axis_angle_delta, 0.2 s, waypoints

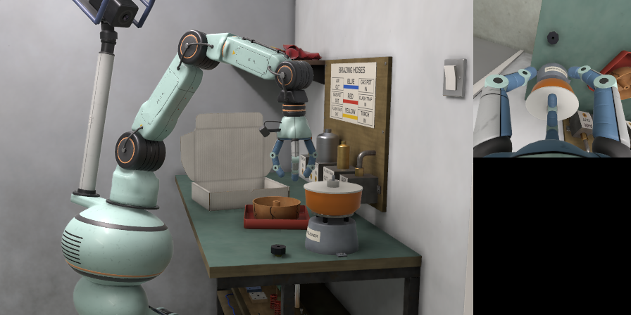R 89 -535 216, 1 -1 -100, 70 72 0, 58, tips 0 -37 147, 32 19 147, -32 19 147. Base. Camera -1019 -1563 477, 66 74 -15, 75 -66 0

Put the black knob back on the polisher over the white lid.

position: -2.4 0.4 -2.2; rotation: 0.03 0.04 -1.00 9.5; gripper: 5.8; thumb: 0.0 0.0 0.0; index: 0.0 0.0 0.0; middle: 0.0 0.0 0.0
base: 0.0 0.0 0.0
